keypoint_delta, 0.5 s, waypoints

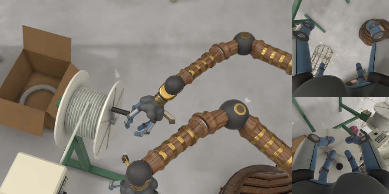R -18 1531 692, -60 71 -37, -71 -68 -16, 54, tips 0 -38 179, 36 0 179, 0 36 179, -36 0 179. L 5 1387 339, 0 100 0, 30 0 95, 195, tips 0 110 179, 110 0 179, 0 -110 179, -110 0 179. Camera 2621, 2 87 48, 100 -2 0

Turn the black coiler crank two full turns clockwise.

R449508512484484497515513504t500512499i489500499m500489499r511500499 L500500500
